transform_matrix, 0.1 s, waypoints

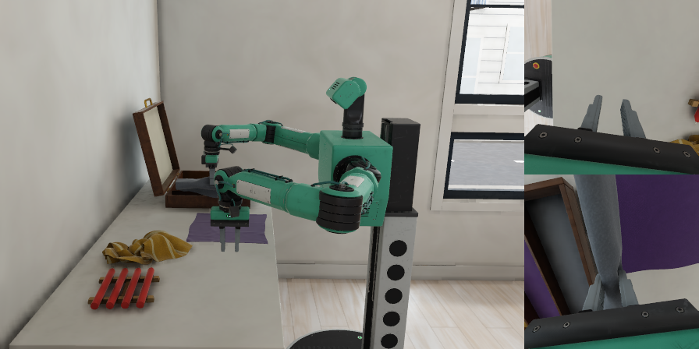R 585 -282 144, 0 1 -100, 0 100 1, 21. L 475 371 124, 0 0 -100, 100 0 0, 30. Base. Camera 406 1662 686, -2 -97 -25, -100 1 2
right matrix: -1.000 0.000 0.000 0.585 0.000 1.000 0.010 -0.282 0.000 0.010 -1.000 0.144; gripper: 0.021
left matrix: -0.002 1.000 0.002 0.475 1.000 0.002 -0.001 0.371 -0.001 0.002 -1.000 0.124; gripper: 0.030
base: 0.000 0.000 0.000

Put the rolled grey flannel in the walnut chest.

right matrix: -1.000 0.004 0.001 0.584 0.004 1.000 0.011 -0.281 -0.001 0.011 -1.000 0.145; gripper: 0.019
left matrix: -0.003 1.000 0.003 0.474 1.000 0.003 -0.002 0.371 -0.002 0.003 -1.000 0.124
base: 0.001 -0.006 0.000
